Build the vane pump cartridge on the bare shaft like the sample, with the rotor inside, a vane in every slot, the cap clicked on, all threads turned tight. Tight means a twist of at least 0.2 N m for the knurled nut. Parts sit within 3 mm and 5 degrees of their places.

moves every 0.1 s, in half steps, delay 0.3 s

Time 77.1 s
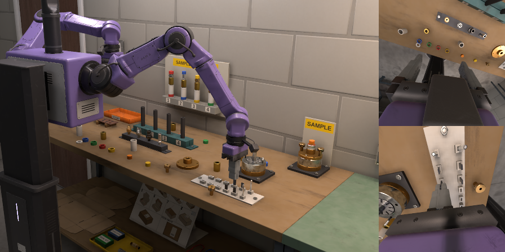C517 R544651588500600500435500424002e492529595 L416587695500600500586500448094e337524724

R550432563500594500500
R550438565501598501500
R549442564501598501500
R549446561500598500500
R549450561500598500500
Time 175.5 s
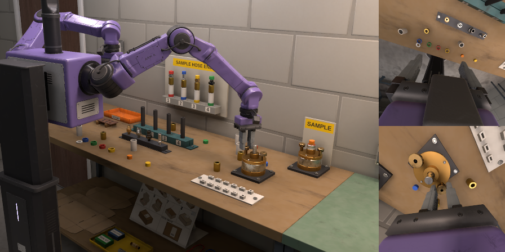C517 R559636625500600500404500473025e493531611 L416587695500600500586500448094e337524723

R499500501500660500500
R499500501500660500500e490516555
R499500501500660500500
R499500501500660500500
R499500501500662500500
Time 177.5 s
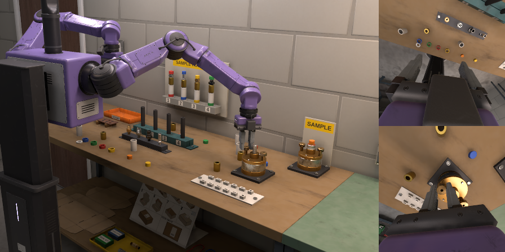C517 R559636625500600500598500519025e487538637 L416587695500600500586500448094e337524723

R501498499500340500500
R501498499500338500500e509484469
R500498500500338500500
R500500500500340500500
R500500500500340500500
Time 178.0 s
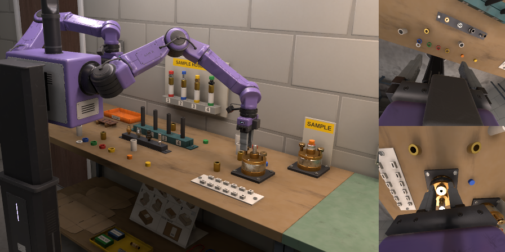C517 R559636626500600500553500585032e488536633 L416587695500600500586500448094e337524723

R499500499500340500500
R500498500500338500500
R500498500500338500500e509490455
R500500500500340500500
R499500501500340500500
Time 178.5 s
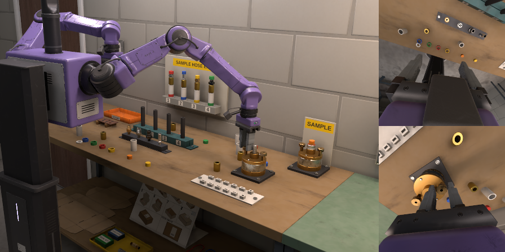C517 R559636625500600500441500580032e490533625 L416587695500600500586500448094e337524723

R499500501500340500500
R500500500500340500500
R500500500500340500500
R500500500500340500500
R500498500500340500500
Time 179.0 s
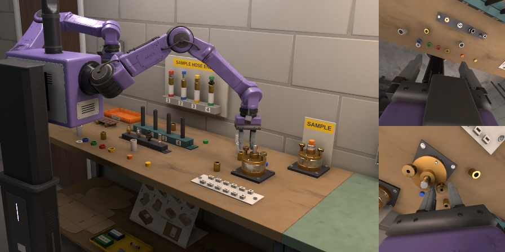C517 R559636626500600500400500495032e492531615 L416587695500600500586500448094e337524723

R500498500501338499500e509510443
R500498500501340499500
R500500500500340500500
R499500501500340500500
R500500500500348500500
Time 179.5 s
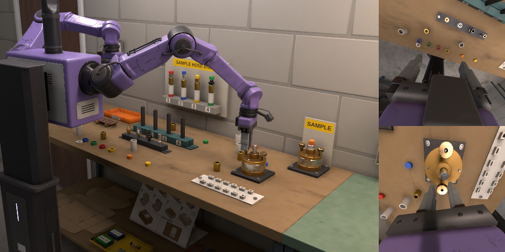C517 R559636625500600500468500405032e494532603 L416587695500600500586500448094e337524723

R500500500500388500500e507528448
R500500500500442500468
R500500500500520500500
R499500501500586500500
R499500501500632500500
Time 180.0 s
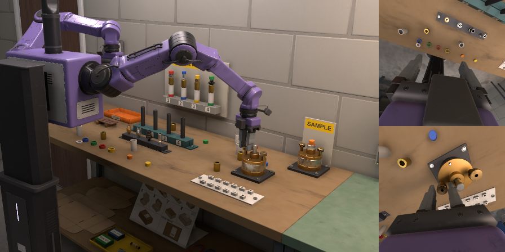C517 R559636625500600500560500420028e496537592 L416587695500600500586500448094e337524723

R499500501500652500500
R499500501500660500500
R499500501500660500500
R499500501500660500500
R499500501499660499500
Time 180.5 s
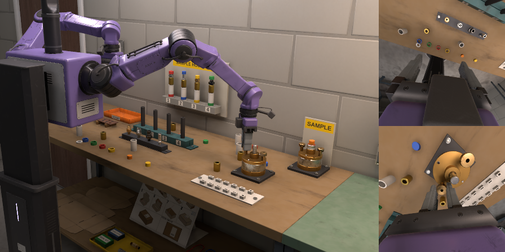C517 R559636625500600500513500401025e495535596 L416587695500600500586500448094e337524724

R499500501499662499500
R499500501500662500500
R499500501500660500500
R499500501500660500500
R499500501500660500500
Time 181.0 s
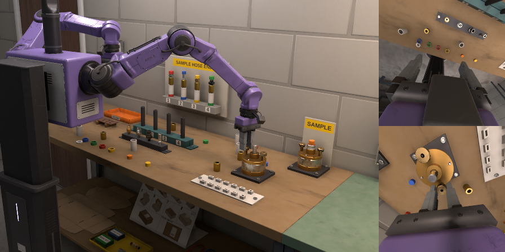C517 R559636625500600500412500452025e493531608 L416587695500600500586500448094e337524723

R499500501499660501500e488510562
R499500501499660501500
R499500501499660501500
R499500501500660500500
R499500501500662500500
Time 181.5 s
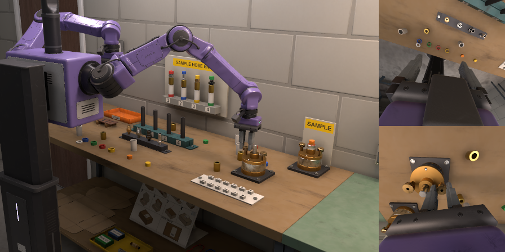C517 R559636625500600500417500556025e491531619 L416587695500600500586500448094e337524723

R499500501500662500500
R499500501500662500500e490520544
R499500501500660500500
R499500501500660500500
R499500501500660500500
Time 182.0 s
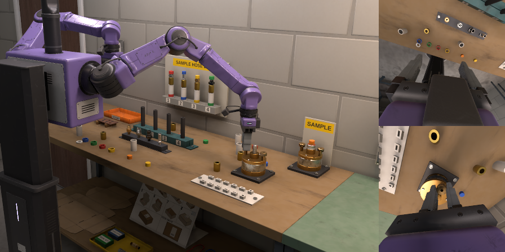C517 R559636625500600500511500599025e489534628 L416587695500600500586500448094e337524723

R499500501500652500500
R499500501500612500500
R499500501500566500500
hold
hold
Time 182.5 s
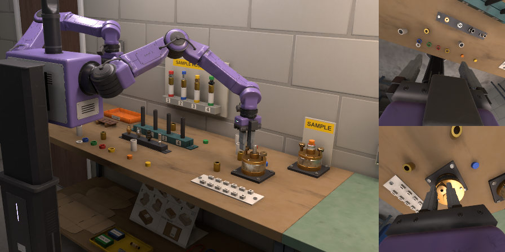C517 R559636625500600500589500546025e488537635 L416587695500600500586500448094e337524723

hold
hold
R499500501500450500510e501500499
R499500501500402500507
R500500500500362500500
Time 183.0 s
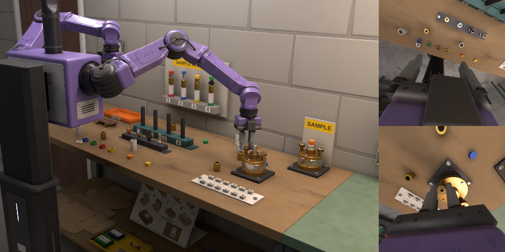C517 R559636625500600500598500519025e487538636 L416587695500600500586500448094e337524723

R501500499500346500500
R501498499500340500500
R500498500500340500500e506482469
R500498500500340500500
R500500500500340500500
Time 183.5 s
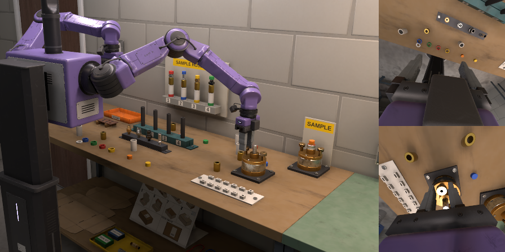C517 R559636626500600500562500578032e488537634 L416587695500600500586500448094e337524723

R500500500500338500500
R500500500500338500500
R500500500500338500500
R499498501500340500500e509490455
R500498500500340500500
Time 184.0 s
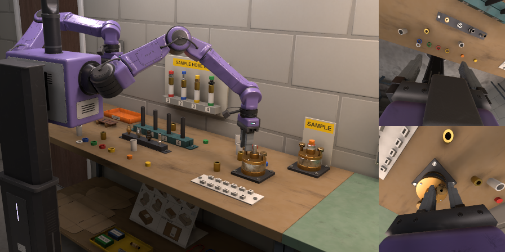C517 R559636626500600500459500591032e490533626 L416587695500600500586500448094e337524723

R500500500500340500500
R500500500500340500500
R500500500500340500500
R500500500500340500500
R500500500500338500500e510506445
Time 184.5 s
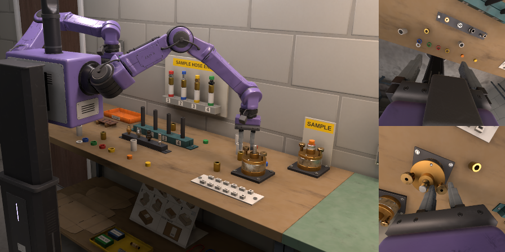C517 R559636626500600500400500506032e492531617 L416587695500600500586500448094e337524723

R499500501500338500500
R499498501500340500500
R499498501501340501500
R500500500501340501500
R501500499500340500500
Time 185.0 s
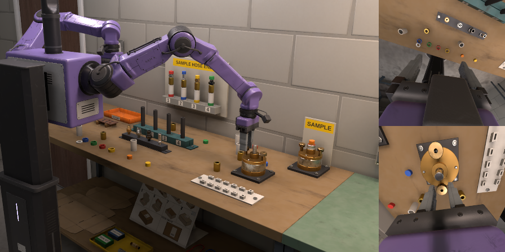C517 R559636626500600500449500414032e494532605 L416587695500600500586500448094e337524723

R501500499501348499500
R501500501501388499500
R499500501500442500468
R499500501500522500500
R500500500500588500500
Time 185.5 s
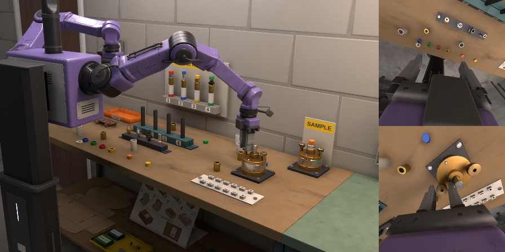C517 R559636625500600500551500414032e496536593 L416587695500600500586500448094e337524723

R499500501500632500500
R499500501500652500500
R499500501500658500500
R499500501500660500500
R499500501500660500500
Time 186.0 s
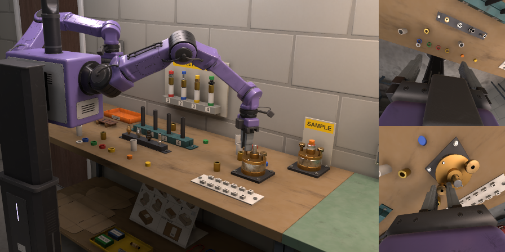C517 R559636625500600500523500403024e496536594 L416587695500600500586500448094e337524723

R499500501500660500500
R499500501500662500500
R499500501500662500500
R499500501499662501500
R499500501499660501500
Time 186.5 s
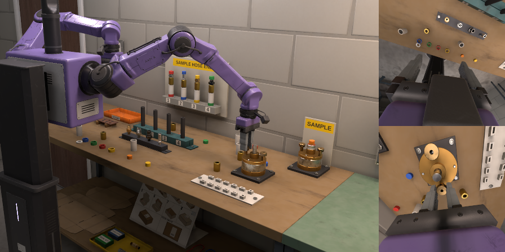C517 R559636625500600500425500434024e494532605 L416587695500600500586500448094e337524723

R500500503499660501500
R500500503499660501500
R500500503500660500500
R500500503500660500500
R500500503500660500500
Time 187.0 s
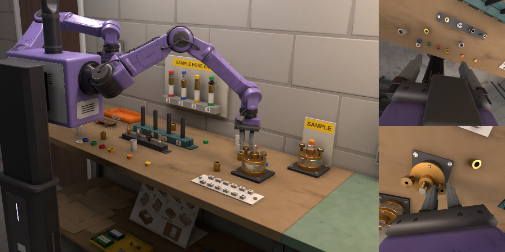C517 R559637625500600500407500537024e492531617 L416587695500600500586500448094e337524723

R500500503500662500500
R500500503500662500500e488518548
R501500501500662500500
R501500501500660500500
R501500501500660500500
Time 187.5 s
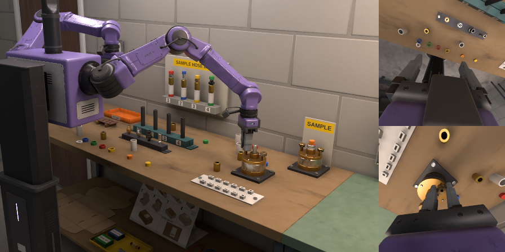C517 R559637625500600500490500599024e490533626 L416587695500600500586500448094e337524723

R501500501500660500500
R501500501499652499500e491518534
R500500500499612499500
R500500500500566500500
hold
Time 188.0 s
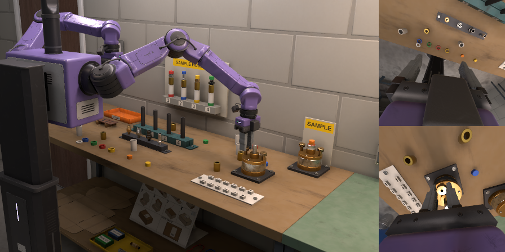C517 R559637625500600501577500564024e488537633 L416587695500600500586500448094e337524723

hold
R500500500500502500500
hold
R499500501500492500510
R499500501500452500507
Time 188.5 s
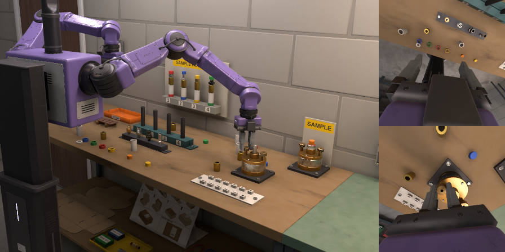C517 R559637626500600500598500519024e488538636 L416587695500600500586500448094e337524723

R500500500500404500500
R500500500500366500500e506488477
R500498500500348500500
R500498500500342500500
R500498500500340500500
R500500500500340500500
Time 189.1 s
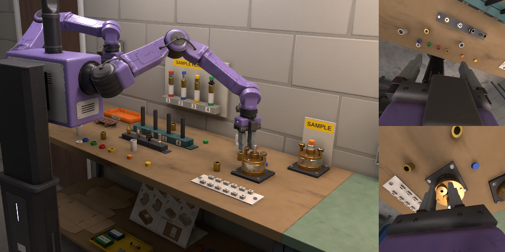C517 R559637626500600500588500547031e488537634 L416587695500600500586500448094e337524723

R500500500500340500500e509486463
R500500500500340500500
R500498500500338500500
R500500500500338500500
R500500500500338500500
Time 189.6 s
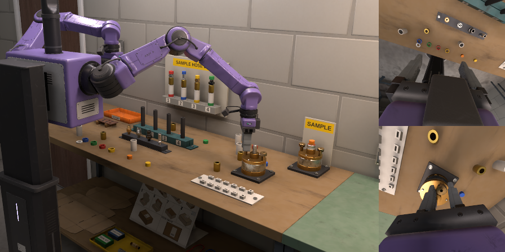C517 R559637626500600500491500600031e490534627 L416587695500600500586500448094e337524723

R500500500500340500500
R500500500500340500500
R500498500500340500500e509496449
R500498500501340499500
R499498501501340499500
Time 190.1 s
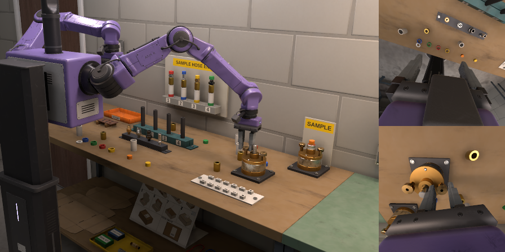C517 R559637626500600500407500538031e492532618 L416587695500600500586500448094e337524723

R499500501500340500500
R500500500500340500500
R500500500500340500500
R500500500500340500500
R500500500500340500500
